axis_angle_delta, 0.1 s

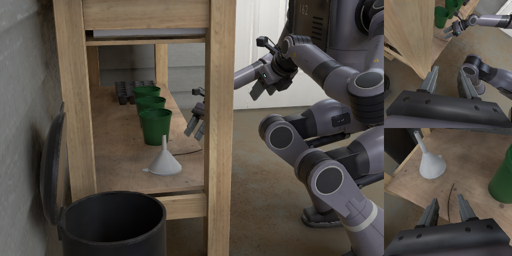R 425 -318 69, 59 37 -72, 54 -84 1, 46. L 290 37 314, 16 -69 -70, -93 -34 13, 47. Camera 716 1249 641, -17 -93 -32, -98 18 0

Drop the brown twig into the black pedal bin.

right position: 1.0 0.8 -2.2; rotation: -0.28 0.43 -0.86 2.3
left position: 0.0 0.0 0.0
